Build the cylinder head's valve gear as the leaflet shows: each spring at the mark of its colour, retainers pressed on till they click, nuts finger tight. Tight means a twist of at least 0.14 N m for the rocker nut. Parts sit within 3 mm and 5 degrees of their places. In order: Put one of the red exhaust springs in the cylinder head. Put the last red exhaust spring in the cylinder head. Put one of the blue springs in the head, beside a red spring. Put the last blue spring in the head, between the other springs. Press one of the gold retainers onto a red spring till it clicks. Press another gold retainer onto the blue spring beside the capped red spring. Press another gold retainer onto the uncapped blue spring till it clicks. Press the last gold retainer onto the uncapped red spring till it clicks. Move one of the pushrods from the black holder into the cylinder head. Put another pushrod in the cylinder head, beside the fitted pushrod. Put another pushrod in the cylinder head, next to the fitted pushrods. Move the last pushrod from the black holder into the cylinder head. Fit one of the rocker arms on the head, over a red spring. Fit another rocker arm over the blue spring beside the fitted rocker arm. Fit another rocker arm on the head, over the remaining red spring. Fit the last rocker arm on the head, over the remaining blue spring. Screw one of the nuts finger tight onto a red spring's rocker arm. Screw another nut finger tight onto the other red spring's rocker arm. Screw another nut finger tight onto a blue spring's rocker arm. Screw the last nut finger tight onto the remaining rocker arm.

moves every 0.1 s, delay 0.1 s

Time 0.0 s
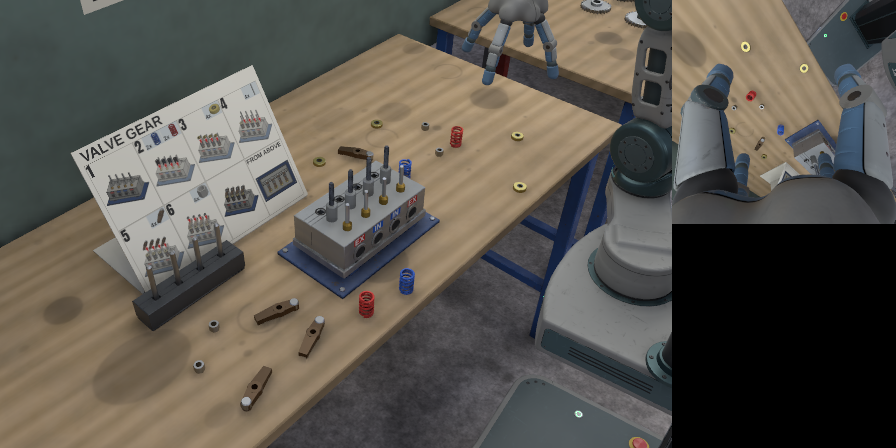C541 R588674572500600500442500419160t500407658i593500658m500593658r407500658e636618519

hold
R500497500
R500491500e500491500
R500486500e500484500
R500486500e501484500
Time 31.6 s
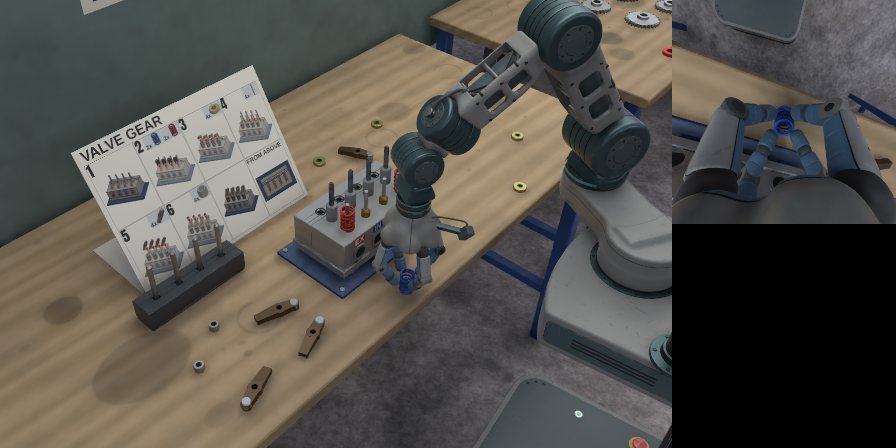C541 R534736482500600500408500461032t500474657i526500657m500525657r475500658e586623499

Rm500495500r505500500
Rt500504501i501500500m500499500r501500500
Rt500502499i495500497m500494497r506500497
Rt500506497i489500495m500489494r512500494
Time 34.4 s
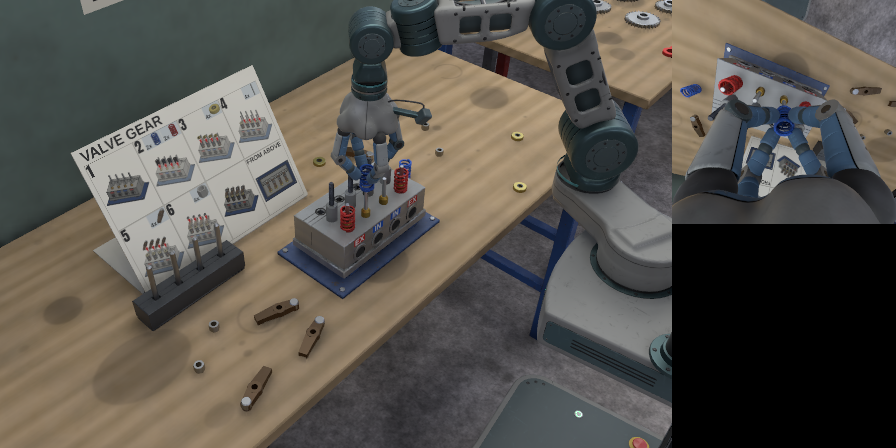C541 R515694507500600500408500461024t500479656i522500657m500521657r479500657e587619508

hold
R500507500
R500515501
R500520501e497506504
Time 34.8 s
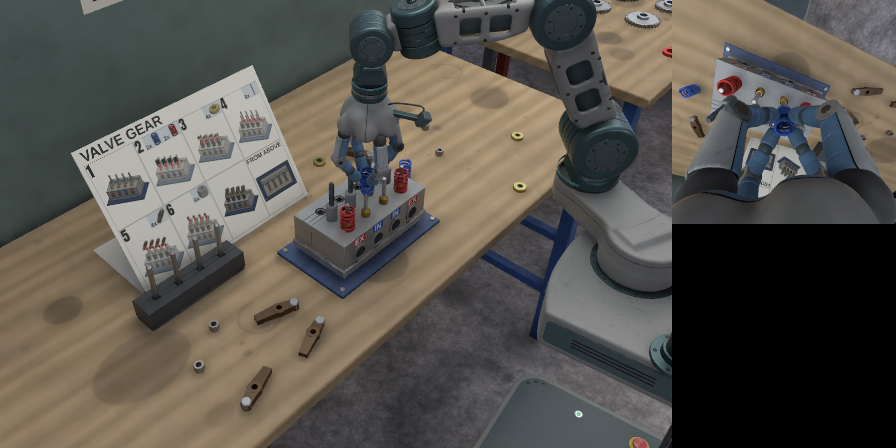C541 R515697507500600500408500461024t500479656i522500657m500521657r479500657e587619508

R500521500
R501520500
R499517500
R499513500
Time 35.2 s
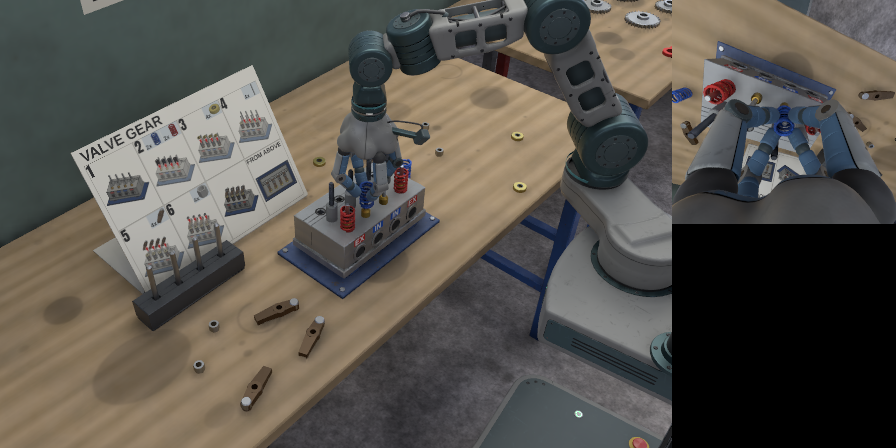C541 R515706507500600500408500461024t500479656i522500657m500521657r479500657e585621509

R501510501
R501509500
R500508500
hold
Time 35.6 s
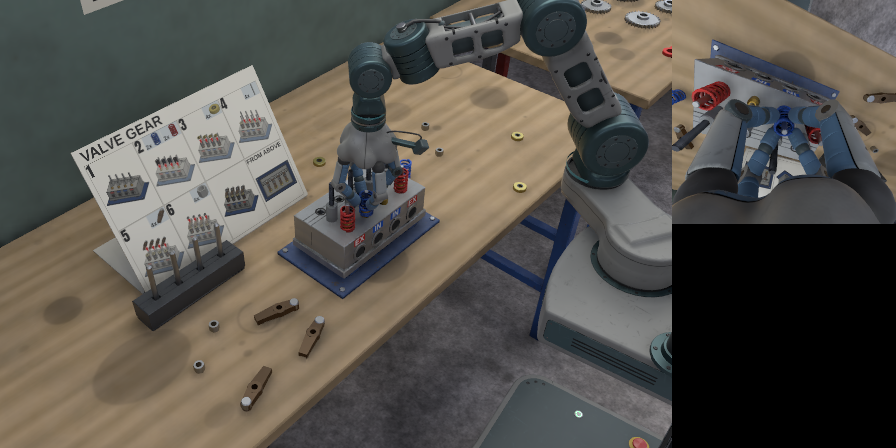C541 R515711507500600500408500461024t500479656i522500657m500521657r479500657e584623509

R500501500
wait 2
Rt500504498i493500497m500493497r508500497
Rt500500499i499500500m500499500r499500500
Rt500498500i502500500m500502500r498500500
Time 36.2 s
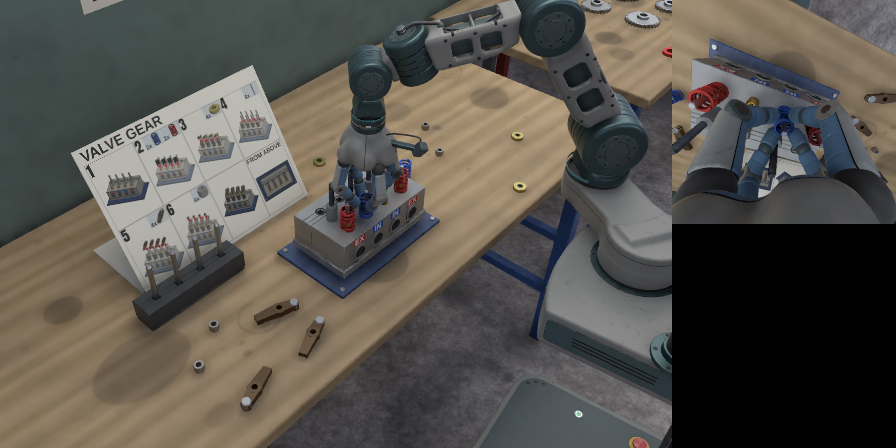C541 R515711507500600500408500461024t500478656i522500657m500522657r479500657e584623509

Rt500497500i503500500m500503500r497500500
Rt500497500
Rt500498500
Rt500499500i501500500
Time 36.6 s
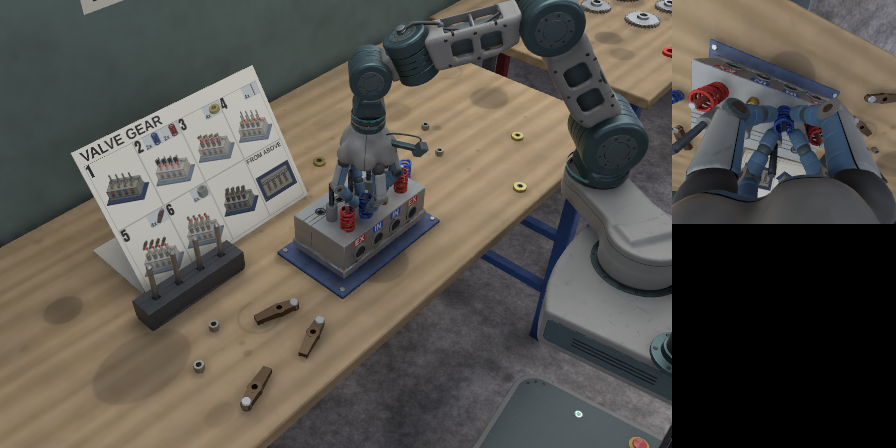C541 R515711507500600500408500461030t500475656i525500657m500524657r476500658e584623509

Rt500501500
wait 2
R500492500
R500483500
R500477500t500499501i501500500m500502500r498500500
R500476500t500498501
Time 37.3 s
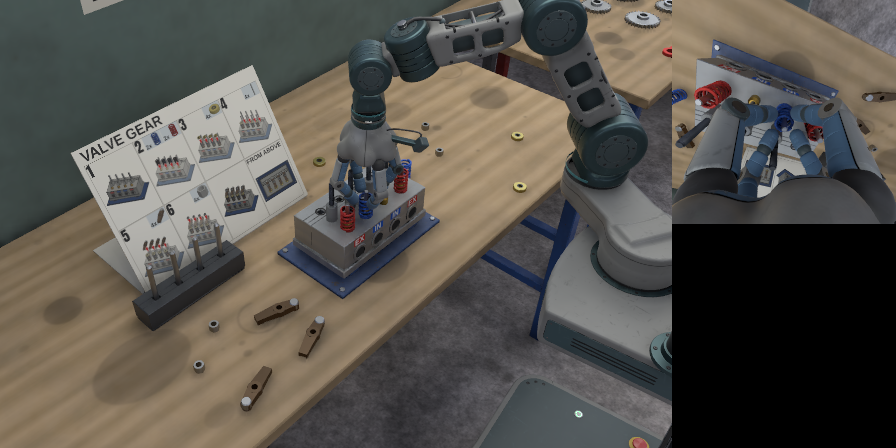C541 R515707507500600500408500461030t500476656i525500657m500525657r476500658e585622509

R500475500r498500500
R501474502i501500500
R506474513t500499500m500501500r499500500
R510474526
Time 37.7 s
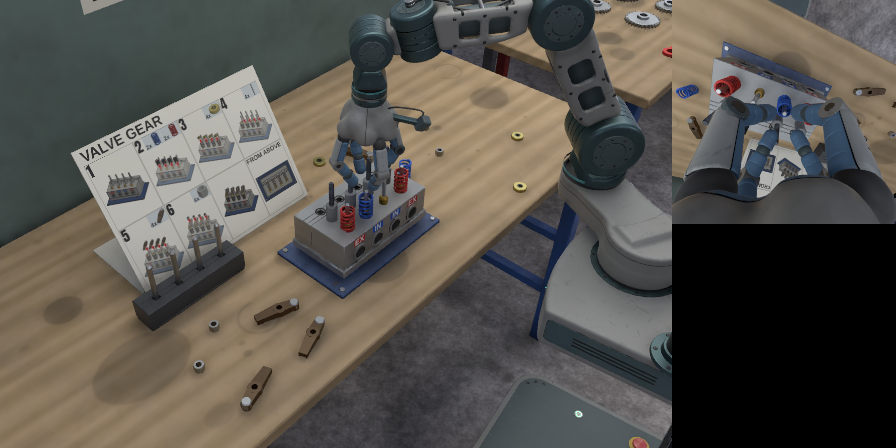C541 R515696508500600500408500461034t500474657i526500657m500526657r474500658e587620509

R516482539
R519491548
R521502551
R521510551
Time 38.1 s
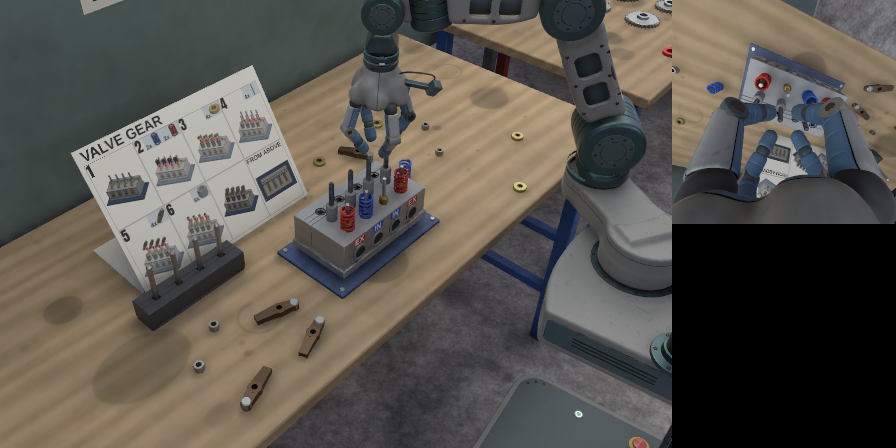C541 R521688523500600500408500461035t500473657i527500657m500527657r473500658e593618514

R520517549
R519522547
R518527545
R518531544e504510519
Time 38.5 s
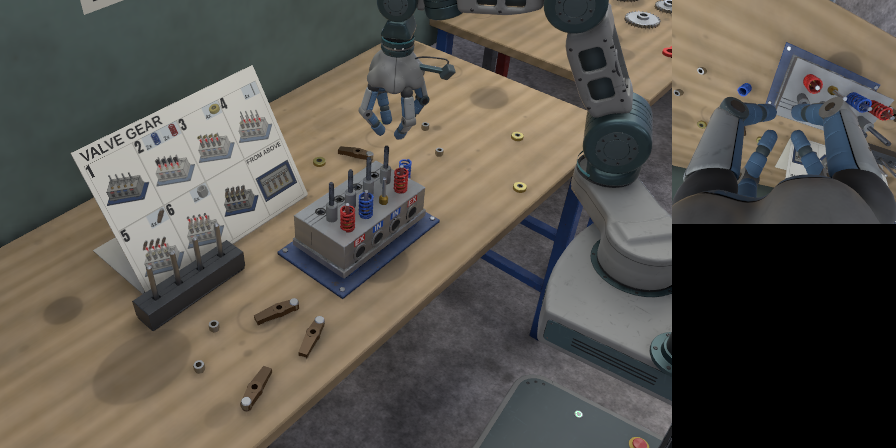C541 R530695545500600499408500461035t500473657i527500657m500527657r473500658e597619522

R516534540e502512519
R514535535e499512518
R510533526
R507529518
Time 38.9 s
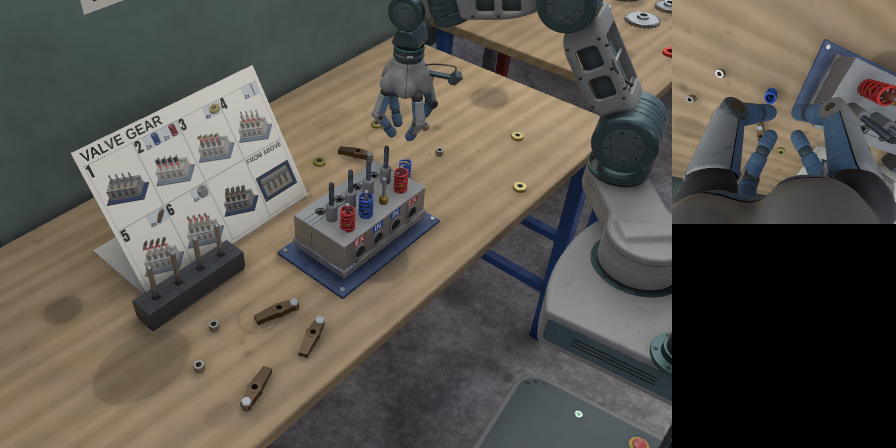C541 R537710562500600499408500461035t500473657i527500657m500527657r473500658e598624530

R504522509
R502515504
R500507501
R500502500
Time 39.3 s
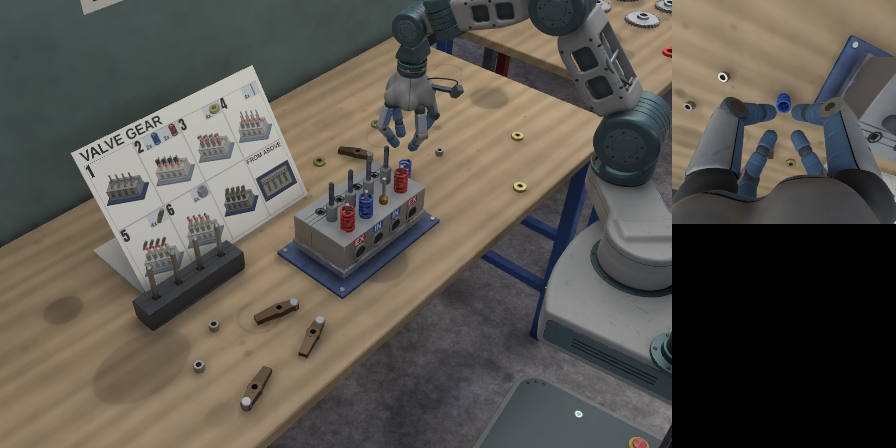C541 R539720568500600500408500461035t500473657i527500657m500527657r473500658e596627534

hold
hold
R500507500t500497500i503500500m500503500r497500500
R500515500
